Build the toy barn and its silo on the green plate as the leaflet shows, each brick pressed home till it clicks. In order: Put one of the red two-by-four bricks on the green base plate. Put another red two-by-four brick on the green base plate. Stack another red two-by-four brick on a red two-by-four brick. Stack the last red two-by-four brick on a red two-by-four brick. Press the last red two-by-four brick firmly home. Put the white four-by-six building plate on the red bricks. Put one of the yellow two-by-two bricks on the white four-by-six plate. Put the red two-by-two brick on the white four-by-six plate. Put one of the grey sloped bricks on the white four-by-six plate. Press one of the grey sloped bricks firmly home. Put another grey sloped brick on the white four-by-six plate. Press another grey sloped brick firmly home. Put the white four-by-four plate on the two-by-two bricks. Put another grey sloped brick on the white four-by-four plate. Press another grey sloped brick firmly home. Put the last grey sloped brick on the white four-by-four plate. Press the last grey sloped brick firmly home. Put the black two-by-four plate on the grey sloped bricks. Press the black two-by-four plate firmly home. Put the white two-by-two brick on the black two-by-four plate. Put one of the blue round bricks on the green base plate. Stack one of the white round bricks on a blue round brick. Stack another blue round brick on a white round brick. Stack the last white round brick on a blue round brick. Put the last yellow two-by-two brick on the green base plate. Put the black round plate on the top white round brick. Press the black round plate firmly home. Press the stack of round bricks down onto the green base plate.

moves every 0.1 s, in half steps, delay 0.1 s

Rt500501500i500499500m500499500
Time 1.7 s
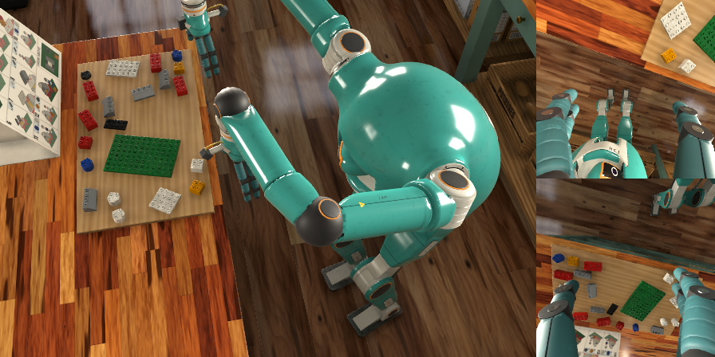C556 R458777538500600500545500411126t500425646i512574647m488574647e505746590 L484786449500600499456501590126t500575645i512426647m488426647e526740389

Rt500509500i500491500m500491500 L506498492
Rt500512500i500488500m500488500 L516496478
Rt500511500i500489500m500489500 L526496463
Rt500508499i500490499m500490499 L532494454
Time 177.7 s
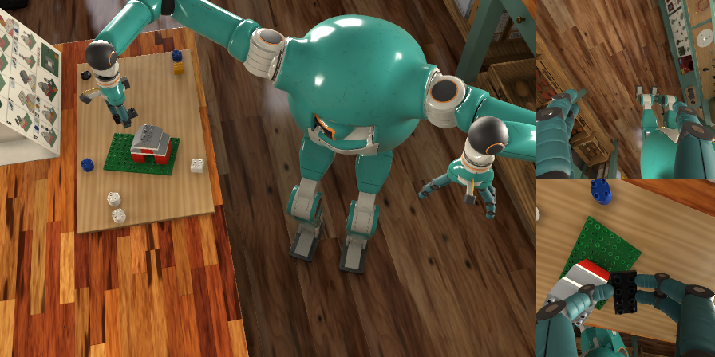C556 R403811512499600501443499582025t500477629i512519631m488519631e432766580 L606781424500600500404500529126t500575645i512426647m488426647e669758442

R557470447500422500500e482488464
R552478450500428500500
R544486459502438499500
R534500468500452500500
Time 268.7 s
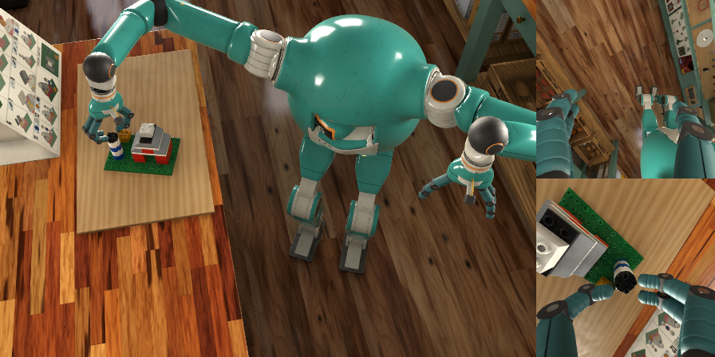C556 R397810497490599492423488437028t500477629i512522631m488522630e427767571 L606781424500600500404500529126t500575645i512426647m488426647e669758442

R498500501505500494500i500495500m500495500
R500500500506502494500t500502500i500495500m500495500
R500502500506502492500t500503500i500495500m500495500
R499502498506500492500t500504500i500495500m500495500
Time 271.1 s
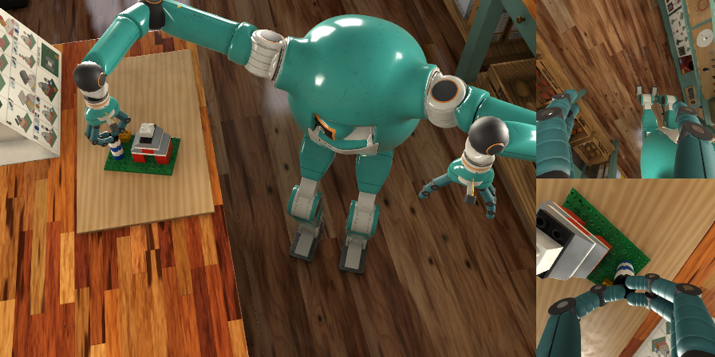C556 R397814497500600500422500438005t500488627i512511629m488511629e425765566 L606781424500600500404500529126t500575645i512426647m488426647e669758442

R501478502t500482503i500513500
R504466501500496500500t500491502m500507500
R527452506500482500500t500498501
R555440514500464500500
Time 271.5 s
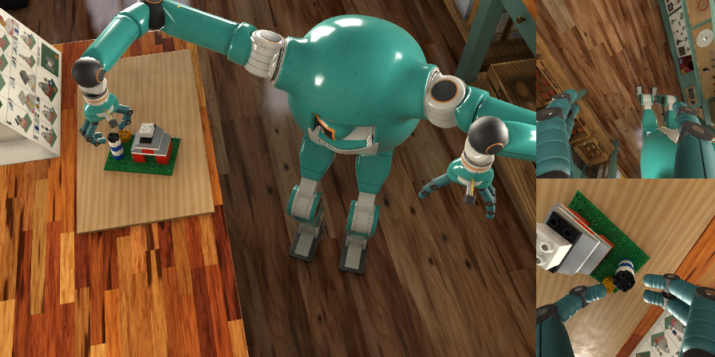C556 R397809498500600500422500437046t500466630i512530631m488530631e425765566 L606781424500600500404500529126t500575645i512426647m488426647e669758442

R583432524500448500500t500502499e513490527
R601432527500436500500e518476532
R610436529502430499500t500501499e515482527
R608442529501432497500e512486519
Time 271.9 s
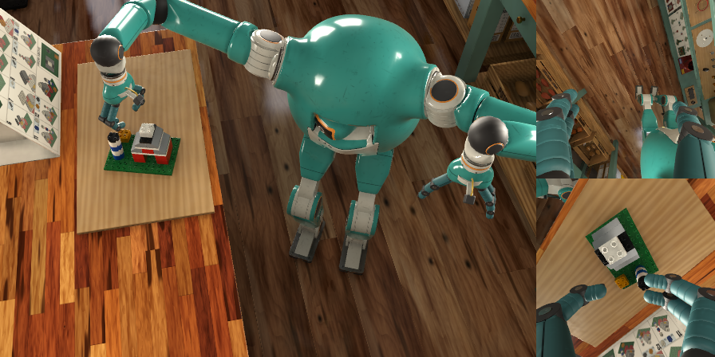C556 R410797501499600499444499417046t500468630i512530630m488530631e428764571 L606781424500600500404500529126t500575645i512426647m488426647e669758442

R594454525501440497500e510484512
R576466522501452497500e506490506
R553476515501466497500e503492503
R532486509501480497500e503492501
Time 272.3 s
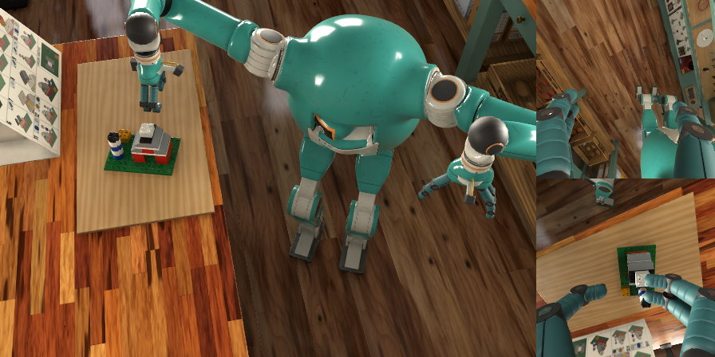C556 R433785508499600500490499400045t500468629i512531630m488530631e430761575 L606781424500600500404500529126t500575645i512426647m488426647e669758442

R515494502501490497500e501496502
Re500498500
hold
hold
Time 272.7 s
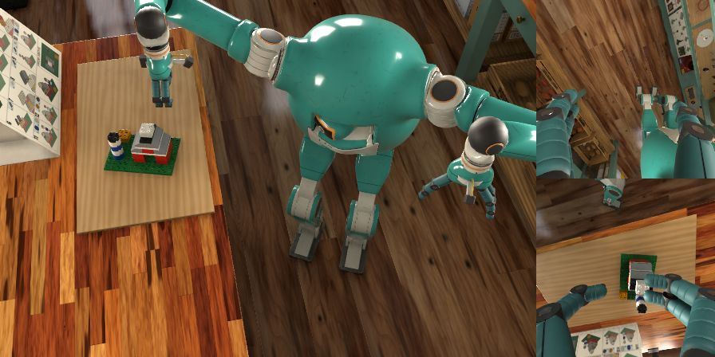C556 R437784509500600500500500400045t500468629i512531630m488530631e430760575 L606781424500600500404500529126t500575645i512426647m488426647e669758442

Rt500499502i500502502m500502502
Rt500491509i500511510m500511510
Rt500479516i500527516m500527516
Rt500465514i500532514m500532514
Rt500471508i500527507m500527507
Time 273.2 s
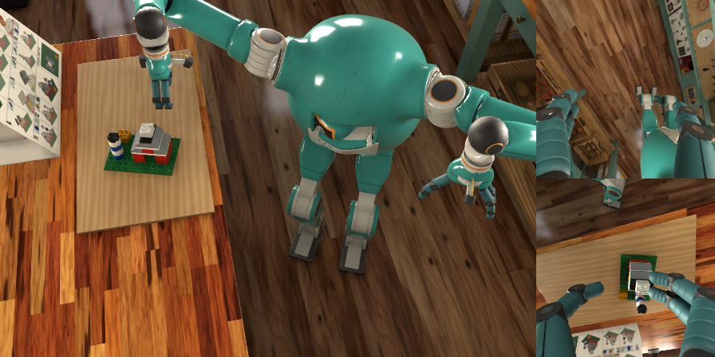C556 R437784509500600500500500400057t500463635i512538637m488537637e430760575 L606781424500600500404500529126t500575645i512426647m488426647e669758442

Rt500480501
Rt500490498i500509499m500510499
hold
Rt500497499
